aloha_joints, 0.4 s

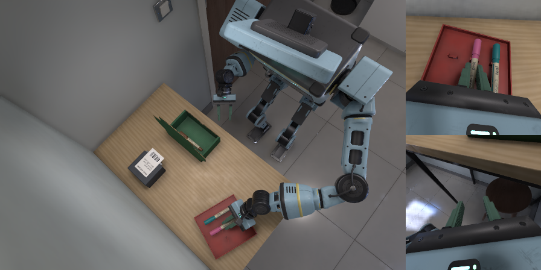R joints -11 2 3 137 43 -58 130, 321 -158 745, 62 53 -57, 65 -76 0, 44. L joints 103 38 -95 83 -136 36 51, 706 196 822, 70 -23 -68, -31 -95 0, 14. Torso joints 395. Base. Camera 728 247 2040, -19 -31 -93, -68 73 -10
[1.796, 0.671, -1.666, 1.443, -2.376, 0.623, 0.884, 0.13, -0.185, 0.031, 0.051, 2.392, 0.747, -1.019, 2.266, 0.40, 0.395, 0.000, 0.000, 0.000]

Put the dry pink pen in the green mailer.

[1.835, 0.682, -1.673, 1.473, -2.338, 0.650, 0.861, 0.11, -0.186, 0.031, 0.051, 2.393, 0.748, -1.019, 2.266, 0.40, 0.395, 0.000, 0.000, 0.000]
